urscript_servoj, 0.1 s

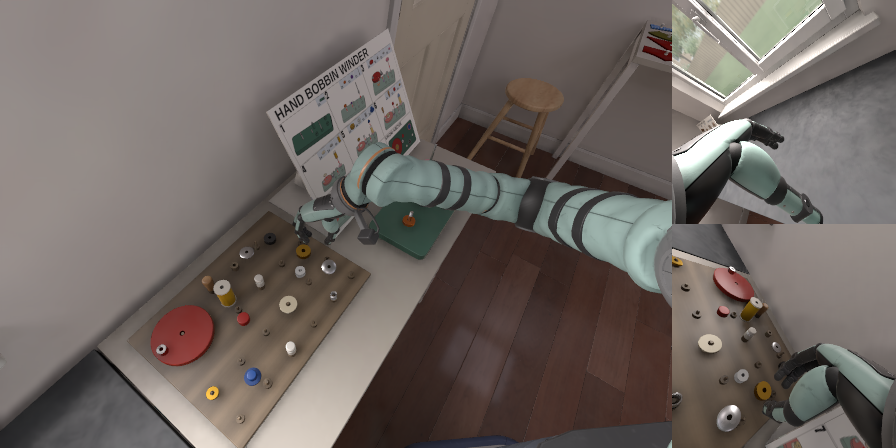R joints -6 49 21 114 68 -91 49, 394 -497 96, -1 0 -100, 95 -31 -1, 26, tips 13 20 105, 20 59 105, 5 59 105. L joints 68 -15 26 106 42 -162 56, 538 159 318, 0 0 -100, -100 0 0, 81, tips 13 10 103, 18 -89 104, 3 -90 105. Torso joints 266. Base. Camera 402 -136 612, -7 -60 -79, -100 8 3
servoj([-0.0968, 0.8593, 0.3655, 1.9976, 1.1789, -1.5839, 0.8484]) # right
rq_move(173) # right
set_thumb([0.013, 0.020, 0.105]) # right
set_index([0.020, 0.059, 0.105]) # right
set_middle([0.005, 0.059, 0.105]) # right
servoj([1.1893, -0.2702, 0.4539, 1.8578, 0.7401, -2.8284, 0.9823]) # left
rq_move(0) # left
set_thumb([0.013, 0.010, 0.103]) # left
set_index([0.018, -0.089, 0.104]) # left
set_middle([0.003, -0.090, 0.105]) # left
set_torso([0.266])
set_base([0.000, 0.000, 0.0000])

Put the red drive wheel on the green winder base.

servoj([0.0792, 0.8448, 0.2269, 1.9296, 1.1021, -1.6357, 0.9588]) # right
rq_move(172) # right
set_middle([0.005, 0.058, 0.105]) # right
servoj([1.1865, -0.2699, 0.4529, 1.8583, 0.7407, -2.8268, 0.9818]) # left
set_base([0.000, 0.000, -0.0001])
